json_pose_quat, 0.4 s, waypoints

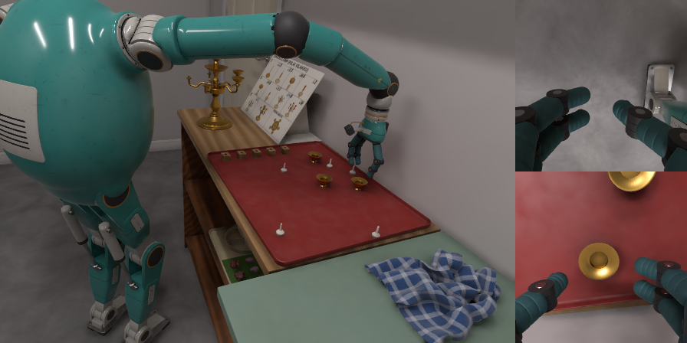R 267 -757 900, 2 0 -100, 72 70 1, 59, tips 0 -39 146, 12 37 147, -12 37 147. L 131 330 428, 1 0 -100, 0 -100 0, 20, tips 0 19 146, 12 -18 147, -12 -18 147. Base. Camera -640 -818 1314, 81 35 -48, 43 -90 8
{"right": {"position": [0.267, -0.757, 0.900], "rotation": [0.010, 0.388, 0.921, 0.002], "gripper": 0.059, "thumb": [0.000, -0.039, 0.146], "index": [0.012, 0.037, 0.147], "middle": [-0.012, 0.037, 0.147]}, "left": {"position": [0.131, 0.330, 0.428], "rotation": [0.002, -1.000, -0.001, -0.006], "gripper": 0.020, "thumb": [0.000, 0.019, 0.146], "index": [0.012, -0.018, 0.147], "middle": [-0.012, -0.018, 0.147]}, "base": [0.000, 0.000, 0.000]}

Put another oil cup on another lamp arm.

{"right": {"position": [0.264, -0.759, 0.857], "rotation": [0.008, 0.388, 0.921, -0.003], "thumb": [0.000, -0.038, 0.146]}, "left": {"thumb": [0.000, 0.019, 0.145]}}
